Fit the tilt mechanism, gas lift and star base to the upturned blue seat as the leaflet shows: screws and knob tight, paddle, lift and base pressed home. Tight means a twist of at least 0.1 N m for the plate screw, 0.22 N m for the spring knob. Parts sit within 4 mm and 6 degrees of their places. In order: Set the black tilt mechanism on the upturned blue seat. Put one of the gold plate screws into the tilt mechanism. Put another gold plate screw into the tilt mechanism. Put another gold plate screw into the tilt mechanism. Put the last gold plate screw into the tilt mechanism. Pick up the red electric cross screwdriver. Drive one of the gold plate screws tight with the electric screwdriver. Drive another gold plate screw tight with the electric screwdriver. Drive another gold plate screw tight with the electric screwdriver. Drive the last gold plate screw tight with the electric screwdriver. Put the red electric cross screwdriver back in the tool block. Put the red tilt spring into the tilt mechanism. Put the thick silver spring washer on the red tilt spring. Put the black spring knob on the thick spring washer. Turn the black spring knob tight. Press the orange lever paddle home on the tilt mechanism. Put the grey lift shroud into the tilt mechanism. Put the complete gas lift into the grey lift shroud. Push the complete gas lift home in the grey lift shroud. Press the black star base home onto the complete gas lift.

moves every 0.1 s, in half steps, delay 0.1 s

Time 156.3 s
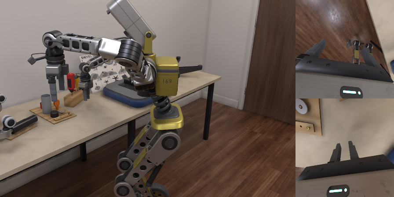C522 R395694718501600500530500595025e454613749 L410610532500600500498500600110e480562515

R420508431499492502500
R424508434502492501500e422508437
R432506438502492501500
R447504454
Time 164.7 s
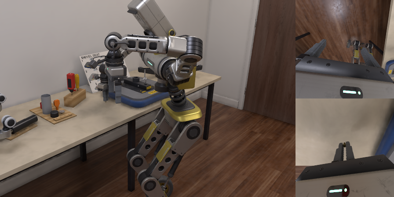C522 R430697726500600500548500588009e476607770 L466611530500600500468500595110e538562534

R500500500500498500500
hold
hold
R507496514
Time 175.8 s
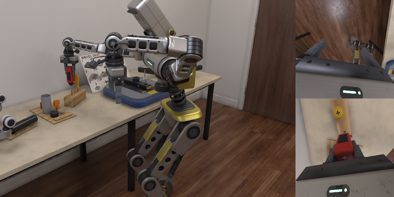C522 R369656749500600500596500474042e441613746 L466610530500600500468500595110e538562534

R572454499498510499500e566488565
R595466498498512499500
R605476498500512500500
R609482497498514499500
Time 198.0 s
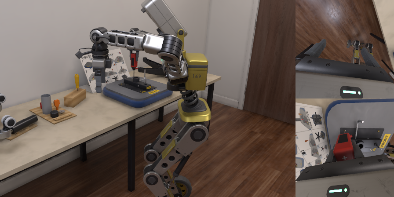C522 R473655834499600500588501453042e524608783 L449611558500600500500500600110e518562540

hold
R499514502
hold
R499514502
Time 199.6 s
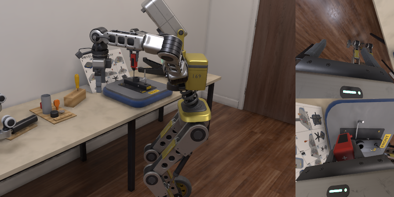C522 R473656834499600500588501453042e524608783 L449611558500600500500500600110e518562540

hold
hold
hold
hold
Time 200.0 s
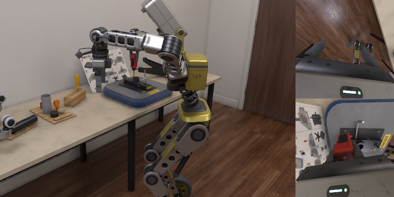C522 R473656834499600500588501453042e524608783 L449611558500600500500500600110e518562540

hold
hold
hold
hold
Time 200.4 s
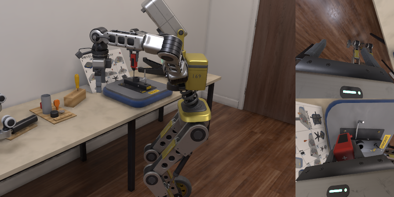C522 R473656834499600500589501455042e524608783 L449611558500600500500500600110e518562540

hold
hold
R499510502
R499506502498504499500
R499500502498502499500
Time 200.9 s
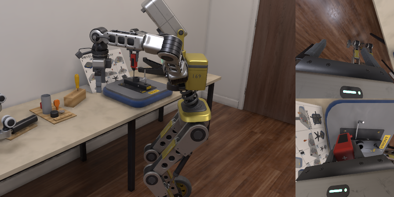C522 R473656834499600500589500455042e524608783 L449611558500600500500500600110e518562540

R500494503500500500500
R502486501
R500478500
R500474500
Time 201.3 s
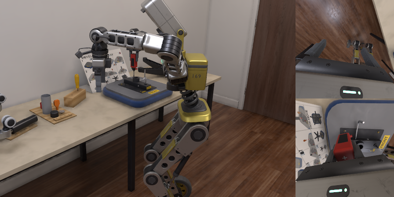C522 R473656834500600499589500455042e523608783 L448610559500600500500500600110e518562540

R501484498501500498500
hold
hold
hold
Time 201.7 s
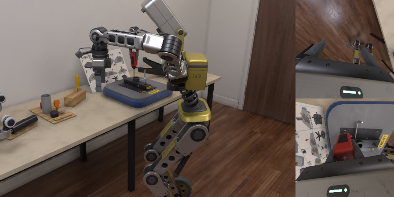C522 R473653834500600500589500455042e523608783 L448610559500600500500500600110e518562540

R488470487
R475442473
R466434463
R459444456
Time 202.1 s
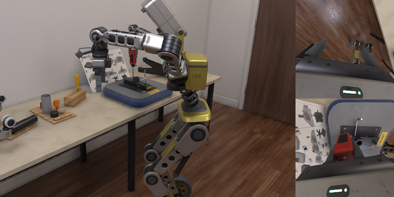C522 R470645830500600500589500455042e520607782 L448610558500600500500500600110e518562540

R451472447
R446500440
R442522436
R443532437e489506498
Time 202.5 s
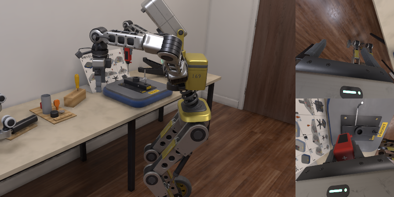C522 R459641818500600500589500455042e516609782 L448610558500600500500500600110e518562540

R455534451
R471530467
R486520485
R495506496
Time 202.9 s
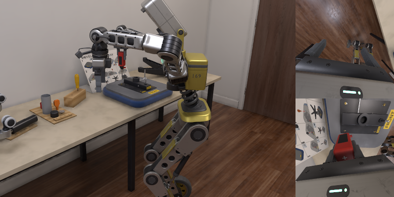C522 R450648808500600500589500455042e515610781 L448610558500600500500500600110e518562540

hold
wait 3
R502496501
hold
R503496500
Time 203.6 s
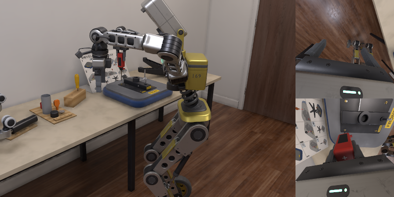C522 R450649809500600500589500455042e515610781 L448610558500600500500500600110e518562540

hold
hold
hold
R500504500
R500508500
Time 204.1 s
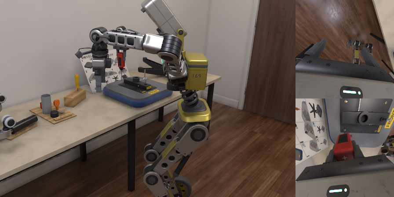C522 R450649809500600500589500455042e515610781 L448610558500600500500500600110e518562540

R501516498
R503522497
R501522498
R498518499
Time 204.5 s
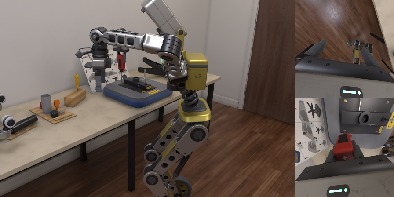C522 R451654808500600500589500455042e516610782 L448610558500600500500500600110e518562540

R498516499
R501514498
R500514500500500500500
R500516500
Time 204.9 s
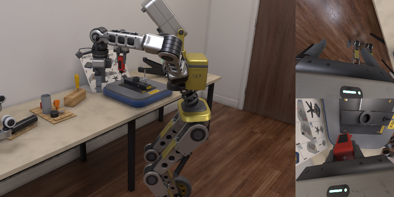C522 R451655808499600500589501455042e517611782 L449610558500600500500500600110e518562539

hold
hold
R499516502
hold
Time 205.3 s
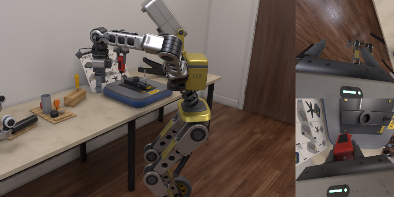C522 R451655808499600500589501455042e517611782 L449611558500600500500500600110e518562539

R499518502
hold
hold
hold
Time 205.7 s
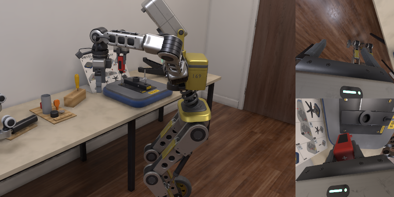C522 R451655808500600500589500455042e517611782 L449611558500600500500500600110e518562539

R500518500
hold
hold
hold
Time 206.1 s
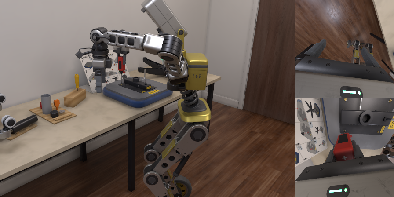C522 R451655808499600500589501455042e517611782 L449611558500600500500500600110e518562539

hold
R499518502
hold
hold
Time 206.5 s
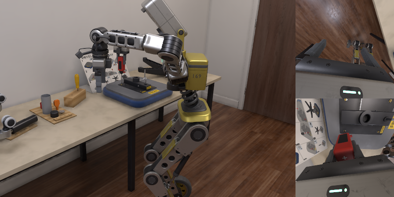C522 R451655808499600500589500455042e517611782 L449611558500600500500500600110e518562540

hold
R500518500
hold
hold
